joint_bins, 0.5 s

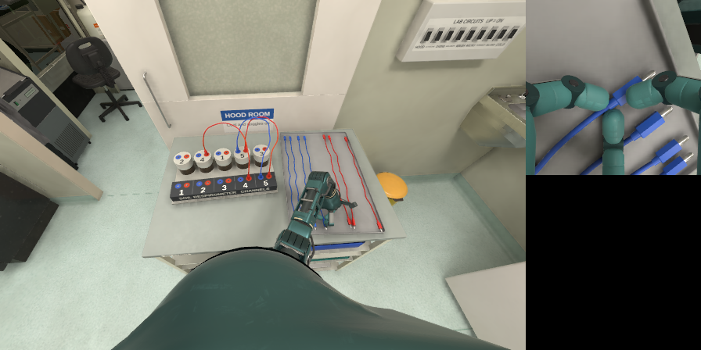R joints 35 26 67 -29 -77 -154, 384 -312 866, -37 3 -93, -38 90 18, 15, tips 0 -13 136, 18 10 135, -13 7 136. Torso joints 765. Base. Head -8 54. Camera 98 -7 1651, 58 -9 -81, -14 -99 0

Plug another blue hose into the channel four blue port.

128 127 129 128 128 128 0 128 131 126 129 128 126 131 126 126 128 128 128 128 128 128
